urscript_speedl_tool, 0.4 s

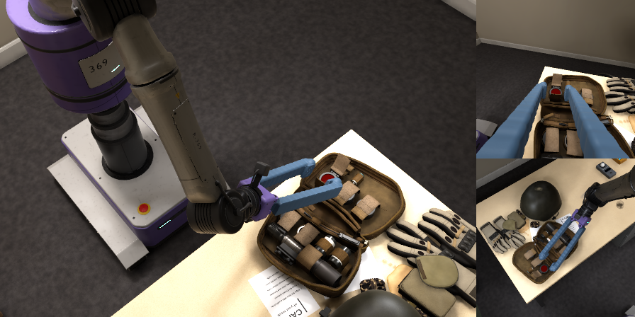R 104 1255 764, 54 64 55, 71 1 -70, 56. Camera 1338, -6 83 55, 100 8 0

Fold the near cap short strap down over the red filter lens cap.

speedl(in_tool([-0.018, 0.001, -0.017, 0.00, 0.00, 0.00]), a=5)
rq_move(180)
